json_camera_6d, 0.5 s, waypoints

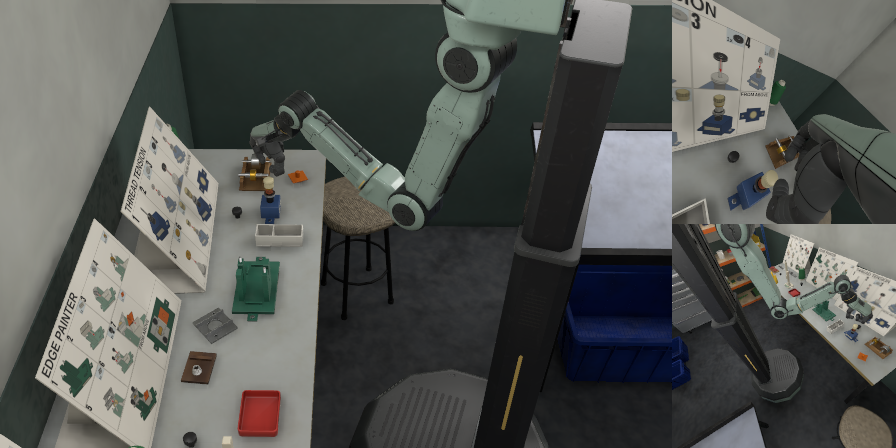R -173 -145 1919, 0 76 65, -57 -54 62, 18, tips 22 30 128, 23 82 131, 8 52 90, -13 48 80. Base. Camera 1313, -1 -75 -66
{"arm": {"position": [-0.173, -0.145, 1.919], "rotation": [-0.821, 0.372, -0.433, -0.570, -0.537, 0.621], "gripper": 0.018, "thumb": [0.022, 0.030, 0.128], "index": [0.023, 0.082, 0.131], "middle": [0.008, 0.052, 0.090], "ring": [-0.013, 0.048, 0.080]}, "base": [0.000, 0.000, 0.000]}

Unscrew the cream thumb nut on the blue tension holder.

{"arm": {"position": [-0.172, -0.146, 1.922], "rotation": [-0.996, -0.053, 0.065, 0.084, -0.655, 0.751], "gripper": 0.018, "thumb": [0.022, 0.030, 0.128], "index": [0.023, 0.083, 0.130], "middle": [0.008, 0.052, 0.090], "ring": [-0.013, 0.048, 0.079]}, "base": [0.000, 0.000, -0.001]}
